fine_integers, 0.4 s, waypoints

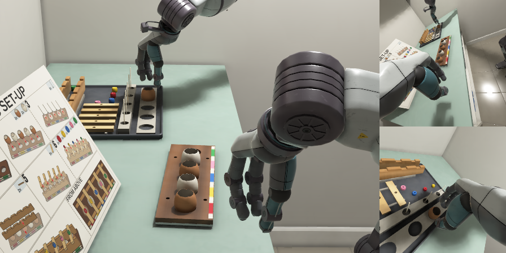R 622 -542 82, 1 -1 -100, 26 -97 1, 52, tips 21 21 154, 34 94 155, 9 94 155. L 638 349 142, 0 0 -100, -15 99 0, 20, tips 21 -38 153, 30 -78 155, 6 -78 154. Base. Camera 923 974 559, -25 -89 -38, -96 26 2
62223,-54204,8236,31063,4043,76,5239,2099,2127,15364,3359,9409,15467,905,9404,15466,63783,34898,14156,2418,-31279,71,1972,2121,-3790,15297,2978,-7770,15463,594,-7835,15408,0,0,0

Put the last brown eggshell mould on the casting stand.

62837,-54256,7420,31051,4041,65,5266,2117,2064,15366,3355,9360,15465,901,9468,15462,63788,34898,14136,2417,-31276,72,2020,2102,-3791,15300,2975,-7793,15469,597,-7845,15406,3,2,1
